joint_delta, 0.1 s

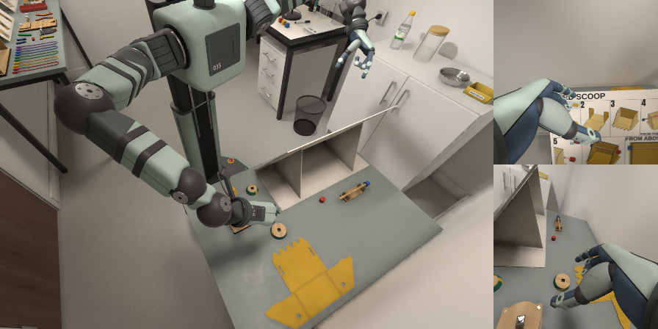R joints 113 56 41 87 16 -34 -69, 526 -252 142, -22 36 -91, 80 59 4, 49, tips 12 -2 104, 13 81 105, 5 37 62, -8 34 55. L joints 144 76 54 123 42 -9 -14, 474 201 345, 4 -71 -70, -100 -5 -1, 48, tips 12 2 105, 12 -81 105, 5 -36 62, -9 -33 55. Torso joints 756. Base. Camera 675 -494 701, -41 46 -79, 73 68 2

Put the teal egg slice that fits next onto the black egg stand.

R454434500492470616492499t500500500i500499500m500500500r500500500 L501501500501501500501501t500500500i500500500m500500500r500500499 B500500500
